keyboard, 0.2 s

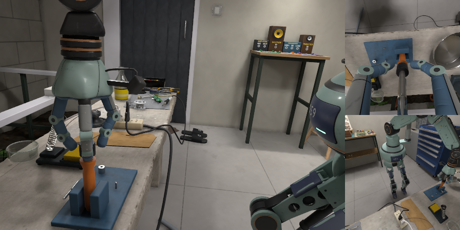R -139 190 382, 0 100 0, -65 0 -76, 40, tips 0 -28 147, 25 14 147, -24 14 146. Base. Camera 336, 2 31 95, 100 -6 0

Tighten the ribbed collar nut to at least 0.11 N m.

> q23 x1
